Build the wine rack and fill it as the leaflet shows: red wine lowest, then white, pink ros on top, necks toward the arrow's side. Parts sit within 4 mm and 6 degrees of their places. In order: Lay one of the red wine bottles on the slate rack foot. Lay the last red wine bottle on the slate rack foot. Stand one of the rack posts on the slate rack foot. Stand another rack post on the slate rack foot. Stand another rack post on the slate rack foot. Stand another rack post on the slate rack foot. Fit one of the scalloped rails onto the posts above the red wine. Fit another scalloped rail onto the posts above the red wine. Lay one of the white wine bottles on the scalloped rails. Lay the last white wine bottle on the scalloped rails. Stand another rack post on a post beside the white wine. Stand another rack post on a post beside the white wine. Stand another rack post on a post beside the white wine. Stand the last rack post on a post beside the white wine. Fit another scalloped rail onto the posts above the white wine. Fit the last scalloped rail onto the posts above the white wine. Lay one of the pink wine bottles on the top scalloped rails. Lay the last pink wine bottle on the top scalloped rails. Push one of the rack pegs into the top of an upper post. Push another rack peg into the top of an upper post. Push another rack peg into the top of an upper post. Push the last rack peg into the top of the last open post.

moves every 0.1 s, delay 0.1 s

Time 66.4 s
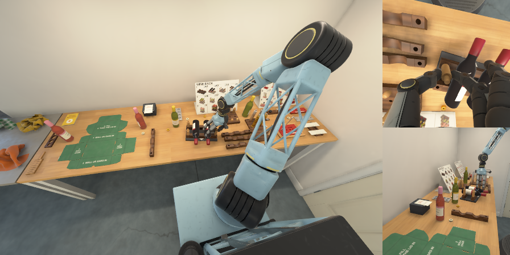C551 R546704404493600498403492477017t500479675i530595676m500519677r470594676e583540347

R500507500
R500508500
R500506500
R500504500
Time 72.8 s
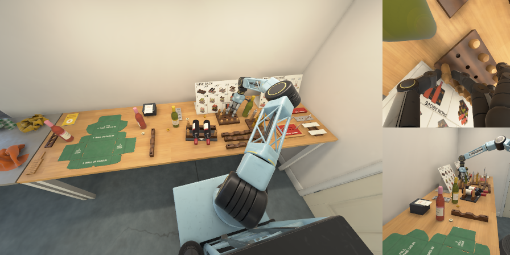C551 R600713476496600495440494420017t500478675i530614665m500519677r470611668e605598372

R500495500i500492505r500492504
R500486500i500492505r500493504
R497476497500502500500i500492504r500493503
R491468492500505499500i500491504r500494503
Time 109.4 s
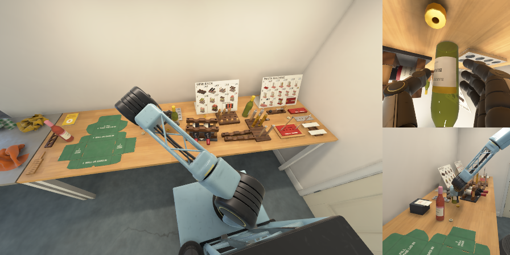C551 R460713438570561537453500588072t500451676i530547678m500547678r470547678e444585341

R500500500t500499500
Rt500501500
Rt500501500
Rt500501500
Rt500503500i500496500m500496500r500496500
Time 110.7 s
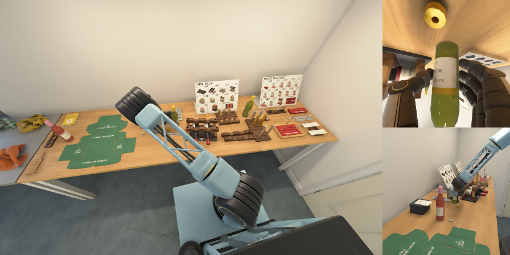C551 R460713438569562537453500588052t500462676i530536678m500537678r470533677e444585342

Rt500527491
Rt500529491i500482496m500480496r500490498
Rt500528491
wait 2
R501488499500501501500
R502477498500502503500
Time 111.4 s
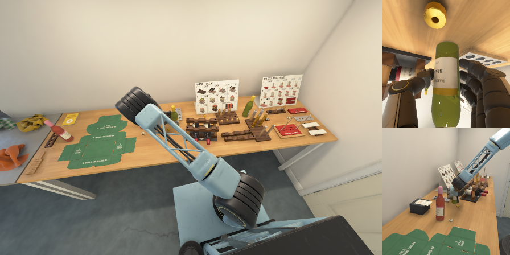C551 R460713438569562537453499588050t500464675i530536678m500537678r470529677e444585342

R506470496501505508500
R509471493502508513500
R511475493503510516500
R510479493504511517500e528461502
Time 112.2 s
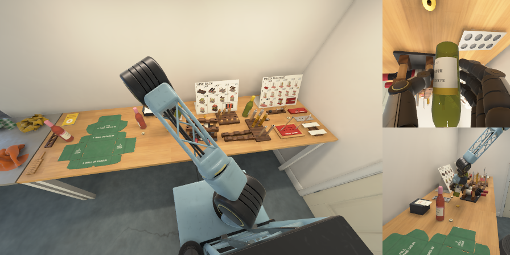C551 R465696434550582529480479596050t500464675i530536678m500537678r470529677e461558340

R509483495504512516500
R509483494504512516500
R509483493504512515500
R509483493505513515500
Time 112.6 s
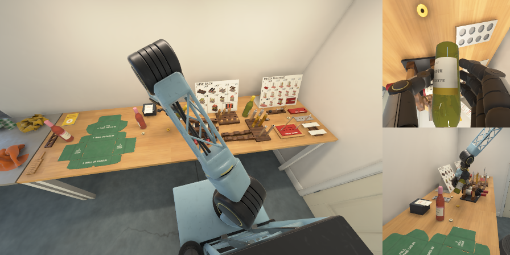C551 R469691431536590527502471596050t500463675i530536678m500537678r470529677e471547338

R510484493505514515500
R510484492505514515500
R510485492504513514500
R510485492504513514500
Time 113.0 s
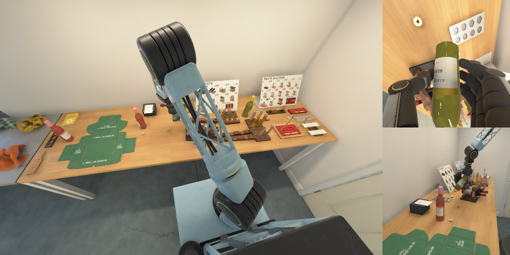C551 R472685429521593529527466590050t500463675i530536678m500537678r470529677e481537335

R511486491505514514500
R512486491505515513500
R512486490505515513500
R512487490504515513500
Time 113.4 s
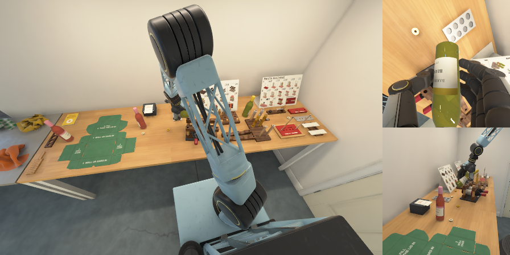C551 R476680426509594532551468580050t500463675i530535678m500537678r470529677e490529330

R514488489504515512500
R514489488505515512500
R513491488505515511500
R514492488505516511500
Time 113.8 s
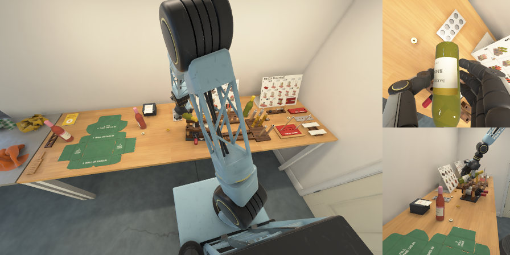C551 R481676421499592539572474564050t500463675i530536678m500537678r470529677e498523325

R516493488504516511500
R516493486504516510500
R516494486505517510500
R515496485505517509500
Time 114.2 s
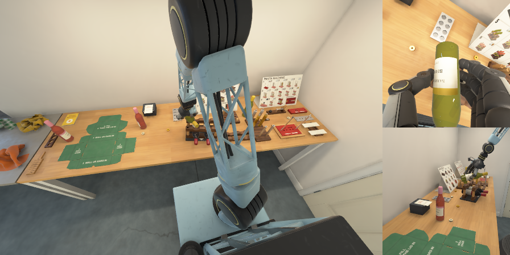C551 R487674416495589545588482544050t500464675i530536678m500537678r470529677e503518320

R517498485505517509500
R518498485505517508500
R519499484506518507500
R517499483506518507500
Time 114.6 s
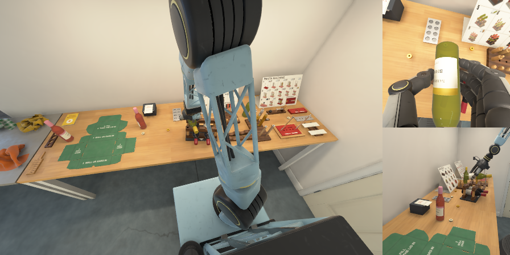C551 R495673411496584554598492520050t500464675i530536678m500537678r470529677e504516315

R519499482505516506500
R521499483504514505500
R518502486502509502500
R510506490500505500500
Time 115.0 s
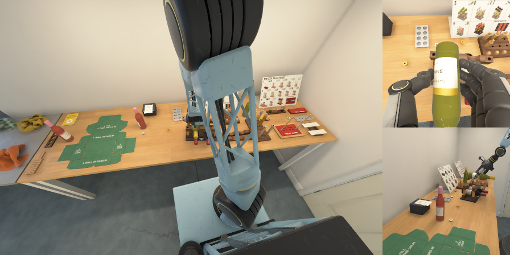C551 R503674404501580560600500498050t500464675i530536678m500537678r470529677e502515311

R504505495
R501501498499500500500t500527492m500480495r500490497
hold
hold
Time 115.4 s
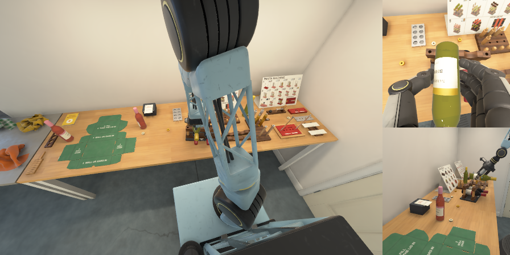C551 R505675402503580560600500496050t500464675i530536678m500537678r470529677e502515312

hold
hold
hold
R501503508
R501508517
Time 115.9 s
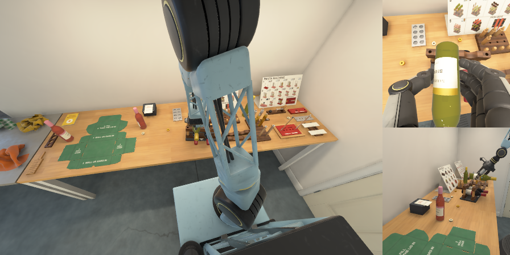C551 R504675402503580560600500496050t500463675i530536678m500537678r470529677e502515312

R502514527500501500500
R502517530e492519532
R502520528e492521534
R501523524e494521533
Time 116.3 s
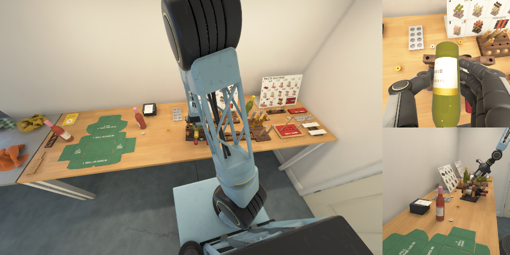C551 R505681412503580560600500495050t500463675i530536678m500537678r470529677e499521322

R501522514e495520528
R500520505
R500513499
R500508499
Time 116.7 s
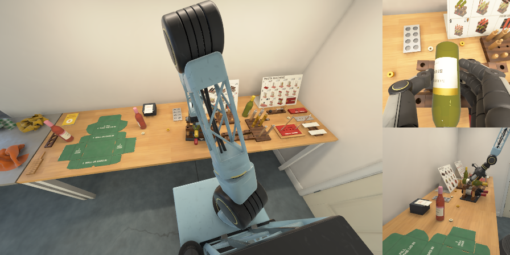C551 R505691419503580560600500495050t500463675i530536678m500537678r470529677e496529334

R501503499
Rr500489496
hold
hold
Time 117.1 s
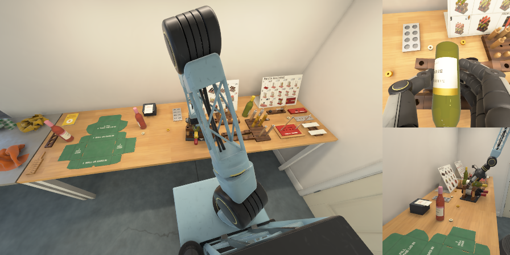C551 R505693419503579561600500495050t500463675i530536678m500537678r470529677e496530337

R500501500500500500500t500514497i500491498m500490498r500495498
Rt500501500i500499500m500500501r500500501
Rt500499500i500501500m500501500r500501500
Rr500501500
Rt500499500i500501500m500500499
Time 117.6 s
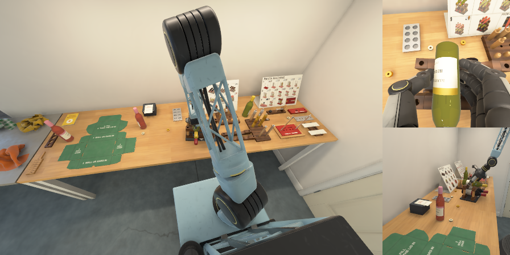C551 R505693419503579561600500495054t500462675i530537678m500539679r470530678e496530337

Rt500499500i500501500m500501500r500501500
Rt500495500i500505500m500505500r500506500
R500499500t500490500i500509500m500509500r500515500
R500489500t500484501i500511500m500510500r500522500
R502477501t500483501i500511500m500510500r500523500
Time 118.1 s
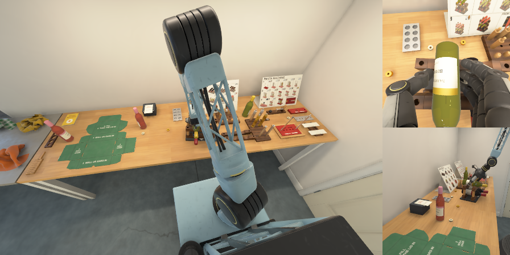C551 R505693419503579561600500495065t500456675i530543678m500544679r470539677e496530337

R509464504501500501500t500487500i500511500m500510499r500515500
R519458508501499500500i500508500m500508499r500507500
R530461514499494497500t500497500
R536469517496489492500m500502500
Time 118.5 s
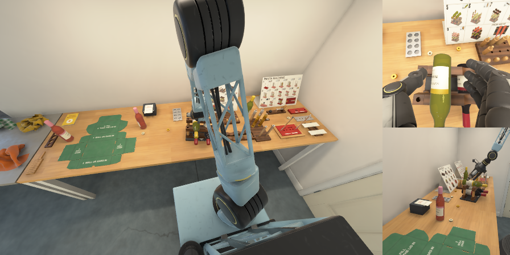C551 R510678421502579562600500497090t500442676i530555678m500555678r470557678e504522328

R538478519494486489500
R536484518494486487500
R535489516494486487500
R533493515493487486500
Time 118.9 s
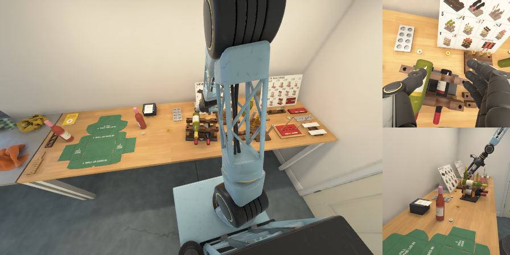C551 R525670428504583556597485517092t500441676i530556678m500557678r470557678e517517325

R532495516493487486500
R530496515493487486500
R529497515493488486500
R529498514493488485500
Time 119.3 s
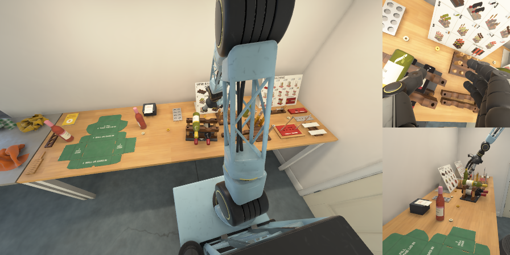C551 R539668434510587549588469537092t500441676i530556678m500556678r470557678e523518328

R527499514493489485500e498508513
R527500513492489485500
R528500513492489485500
R526501513492489485500
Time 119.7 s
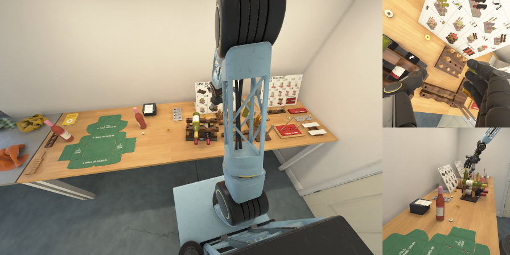C551 R550667440521588542572457554092t500441676i530556678m500556678r470557678e524520333

R525502513492489485500
R525504513492489485500
R524505512491489485500
R523506512491490484500
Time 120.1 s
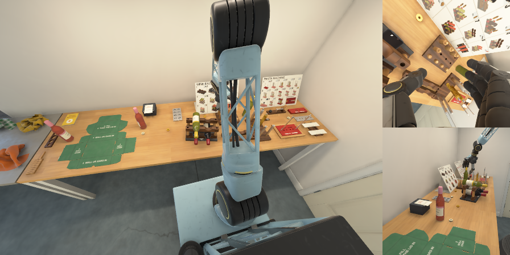C551 R561669445533587535552452570092t500441676i530556678m500556678r470557678e522525340

R523507512491490484500
R522509512491490485500
R522510511490491485500
R521510511490491485500
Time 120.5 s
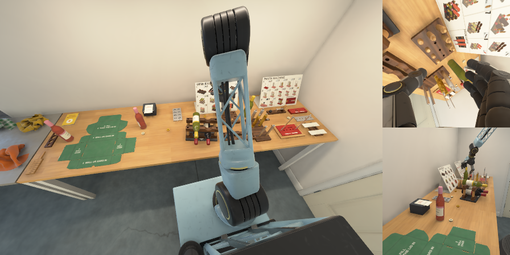C551 R571672449547583530531453583092t500441676i530556678m500556678r470557678e518532348

R520512510490491485500
R520513510490491485500
R519514510489491485500
R519515509489491485500
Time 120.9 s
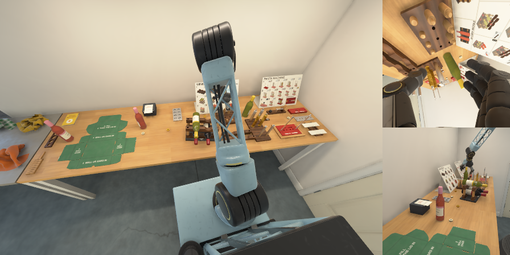C551 R580676454560576524511462592092t500441676i530556678m500556678r470557678e513541358

R518517509489491485500e486529522
R517517509489491485500e486531521
R516518509489491485500e485533520
R517519509489491485500
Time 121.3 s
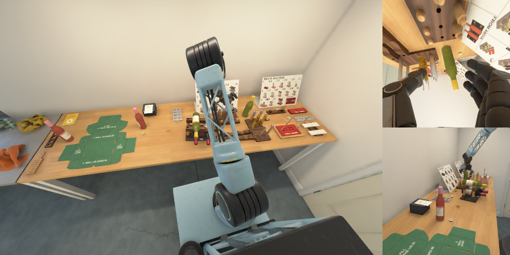C551 R587683457572566521492478597092t500441676i530556678m500556678r470557678e508553367

R520520509489492485500
R523523511490492485500
R527525511492495488500
R530525511495498492500
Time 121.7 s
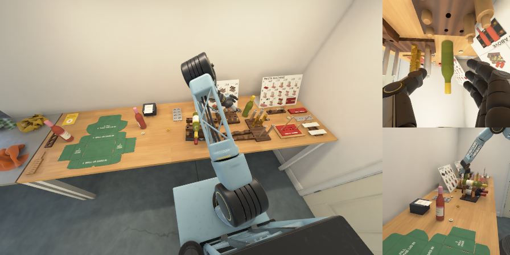C551 R596692461582554520478496598092t500441676i530556678m500556678r470557678e503569375

R527519508
R519513505
R508505502
R503501500
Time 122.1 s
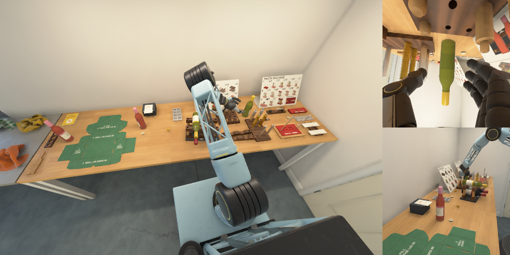C551 R606699465584550519478500598092t500441676i530556678m500556678r470557678e506581382

hold
hold
hold
hold
R508504503t500503500i500497500m500496500r500496500
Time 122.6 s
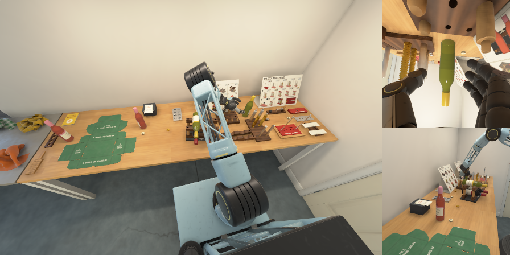C551 R606699464584550519478500597092t500441676i530556678m500556678r470557678e506581382

R517509506t500505500i500495500m500495500r500494500
R526514508m500495500
R528516509t500505500i500495500m500495500r500495500e520518512
R529517508t500505500i500495500m500495500r500495500e521519512
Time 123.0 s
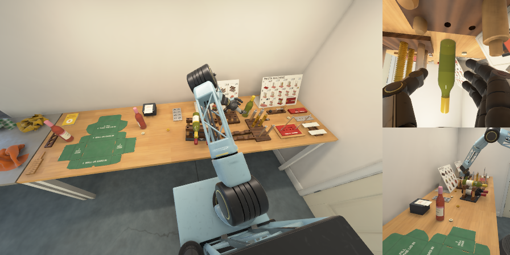C551 R612702466584550519478500598084t500445676i530552678m500552678r470552678e510585385

R529517508i500495500m500495500r500495500e519520511
R527515506t500501500i500499500m500499500r500499500e516519509
R523512505t500506500i500497500m500497500r500497500e514516507
R517510504500499500500t500501500i500499500m500499500r500499500e511512505
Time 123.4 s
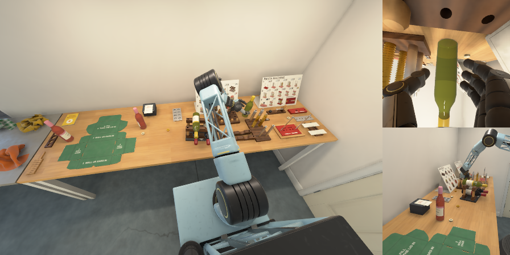C551 R624709470584550519478500598076t500449676i530548678m500548678r470548678e518593389

R512507502t500503500i500498500m500498500e508509504
R505503501t500501500i500499500m500499500e503505502
Ri500500499e501502501
R500500500i500501500
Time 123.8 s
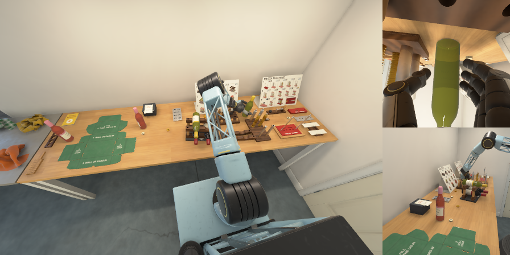C551 R629712471584550519478500597072t500451676i530546678m500546678r470547678e522597391

Ri500501500
hold
hold
Rt500503500i500496500m500497500r500497500
Rt500507500i500493500m500493500r500493500
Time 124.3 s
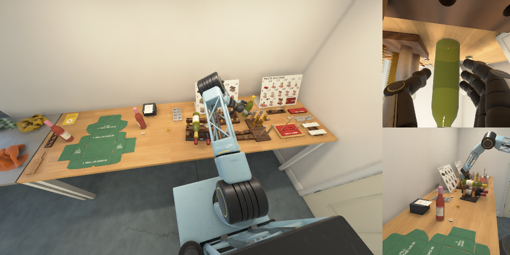C551 R629712471584550520477500597071t500452676i530547678m500546678r470547678e522597391

Rt500510500i500490500m500490500r500490500
Rt500512500i500489500m500488500r500488500
Rt500512500i500488500m500488500r500488500
Rt500502499i500499500m500499500r500501500
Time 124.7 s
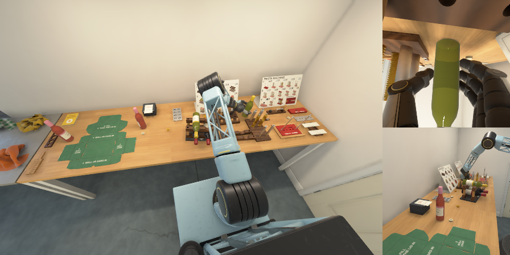C551 R629712471584550520477500597053t500461676i530538678m500537678r470536678e522597391

Rt500512496i500494498m500495498r500498499
Rt500523493i500489497m500489497r500494498
Rt500529490i500484496m500484496r500488497
Rt500527491
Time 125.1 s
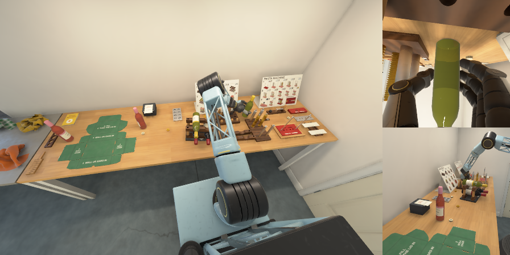C551 R629712471584550520477500597050t500463675i530538678m500537678r470532677e522597391

Rt500529491i500480496m500481496r500489498
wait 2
R498488499
R495476497501500500500
R485464490505502502500
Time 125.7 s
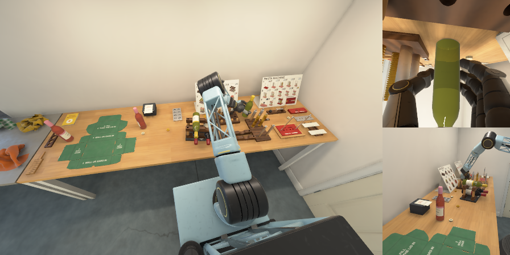C551 R629711470584551520477500597049t500464675i530537678m500537678r470530677e522596390

R473461482509503506500
R470464479512505509500
R474469480514506511500
R477473482515507512500
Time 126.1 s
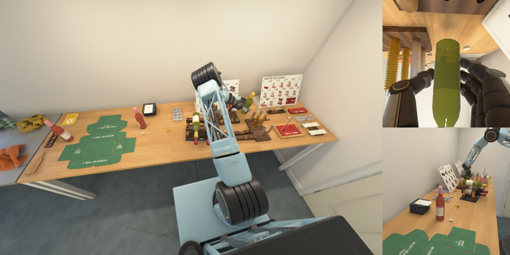C551 R620697465581554523481488597049t500464675i530537679m500537678r470529677e513580384

R477474483515507512500e492460477
R476473483514507512500e495460476
R478474483514508513500
R478475483513508513500
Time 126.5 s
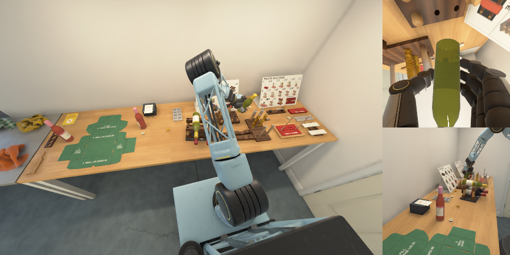C551 R610688458574562528494465593049t500464675i530537679m500537678r470529677e508565374

R476476482513508513500
R475477482513509514500
R475478481512509514500
R475479481511509514500
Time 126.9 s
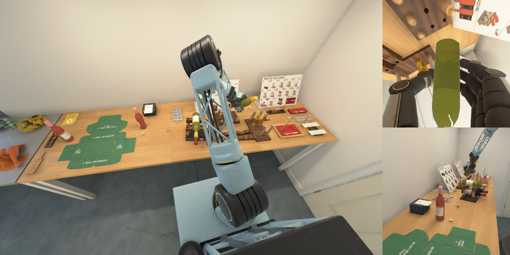C551 R601679451565569533512448585049t500464675i530537679m500537678r470529677e505550363

R474481481511509514500
R472483481511510514500
R472485480510510514500
R472486479509510514500
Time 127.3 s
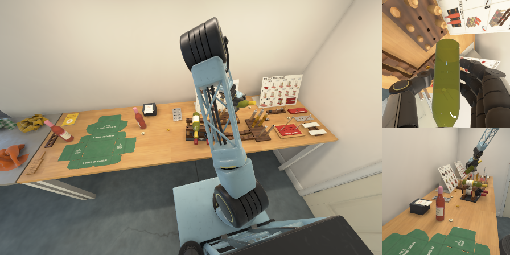C551 R590671444555575537534439572049t500464675i530537679m500536678r470529677e506538351

R472488479509510515500
R471490479509510515500
R471491479508510515500
R470493479508510515500
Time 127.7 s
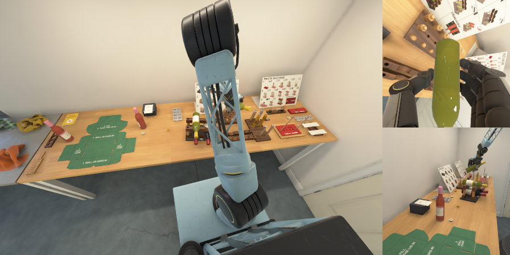C551 R578667435545579541555439557049t500464675i530537679m500536678r470529677e508527339

R471494479507511516500
R471496479506511516500
R471496479506511516500
R470498478506511516500
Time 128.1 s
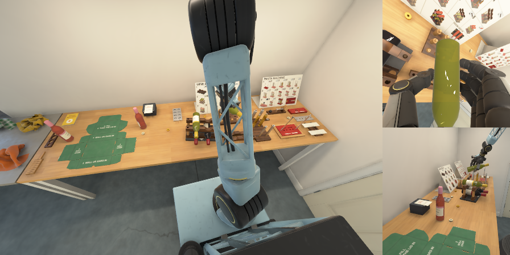C551 R566665427533583544575448540049t500464675i530537679m500536678r470529677e512520328

R470498478505511516500
R471498479504511516500
R471499479504511516500
R470500478503511516500
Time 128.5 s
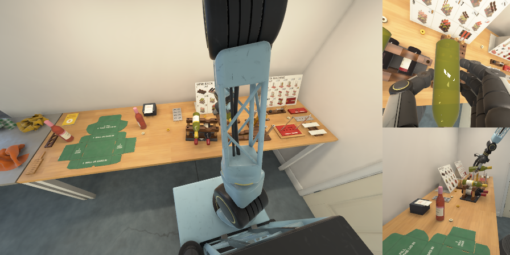C551 R553665419522586547590464523049t500464675i530537679m500536678r470529677e517514319

R470501478502511516500
R470502478502511517500
R468506477502511516500
R468513477501509513500
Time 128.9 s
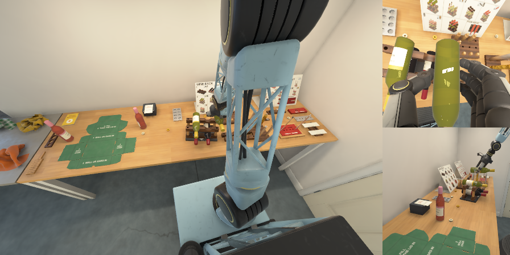C551 R541666410510587549599485507049t500464675i530537679m500537678r470529677e523511312

R470519479500506509500e494503506
R481520486500503505500e490506512
R491516493e492507514
R498508497499500501500e498505508
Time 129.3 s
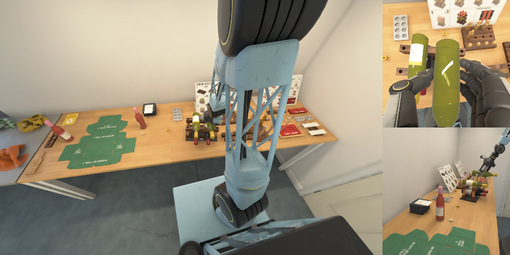C551 R529673402503587550600499496049t500464675i530537679m500537678r470529677e521512313

hold
hold
hold
hold
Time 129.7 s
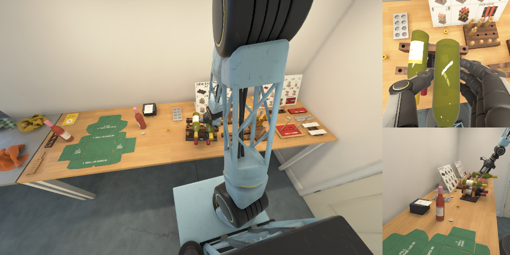C551 R529676402502587550600500496049t500464675i530537679m500537678r470529677e520513316

hold
hold
R500503507
R500508517
R500513526
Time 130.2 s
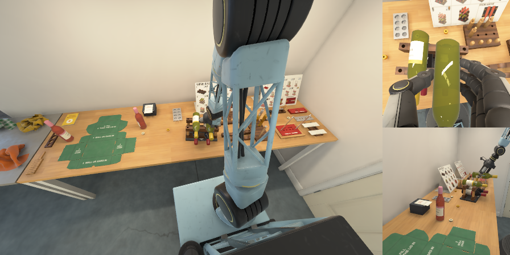C551 R529676403502587550600500496049t500464675i530537679m500537678r470529677e520513317

R500515530
R501519528
R501523523
R500523514t500528491i500480494m500481495r500491497
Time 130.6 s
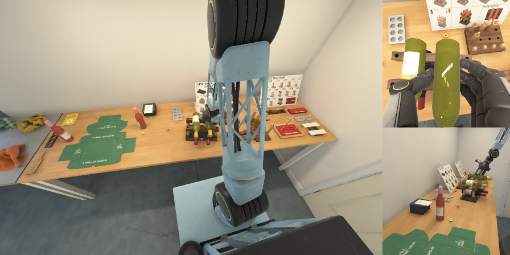C551 R529683414502587549600500496049t500464675i530537679m500537678r470529677e519519330

R500519505
R500513500
R500508499
R500503499
